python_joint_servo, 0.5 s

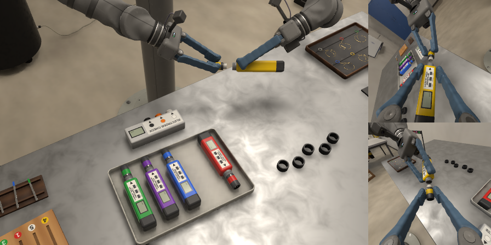R joints 90 21 -119 97 42 1 -136, 534 146 923, 19 86 -47, 98 -21 1, 20. L joints 55 66 -72 95 -56 54 -149, 545 226 926, 23 -86 -47, -67 21 -71, 34. Camera 1248 -18 1566, -62 7 -78, 11 99 0
right.servo_j([1.578, 0.360, -2.081, 1.691, 0.727, 0.020, -2.380])
right.gripper.move(0.020)
left.servo_j([0.963, 1.153, -1.254, 1.651, -0.970, 0.945, -2.598])
left.gripper.move(0.034)

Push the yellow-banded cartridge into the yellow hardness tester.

right.servo_j([1.551, 0.360, -2.034, 1.703, 0.723, -0.059, -2.378])
right.gripper.move(0.000)
left.servo_j([0.961, 1.150, -1.253, 1.656, -0.973, 0.942, -2.599])
left.gripper.move(0.024)
